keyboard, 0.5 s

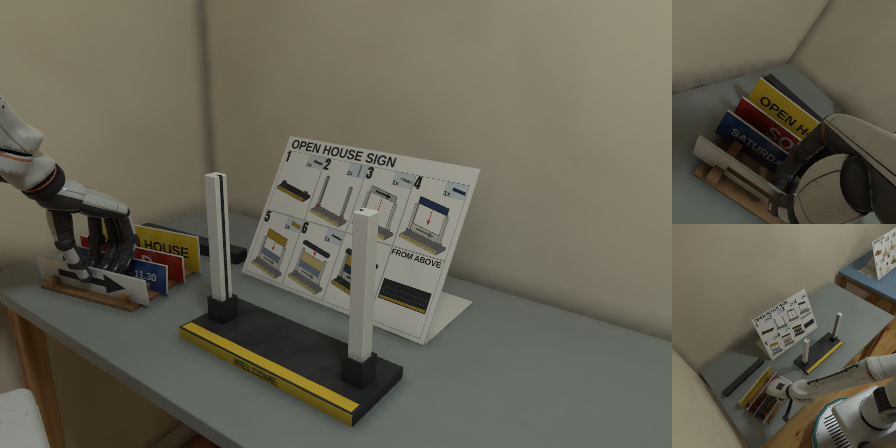R -439 413 869, 0 100 -1, 38 1 92, 0, tips 22 56 177, 30 77 177, 5 77 178, -18 85 172, -39 88 155. Base. Camera 467, 1 34 94, 100 -2 0

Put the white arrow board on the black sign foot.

> d36 r80 s28 e3
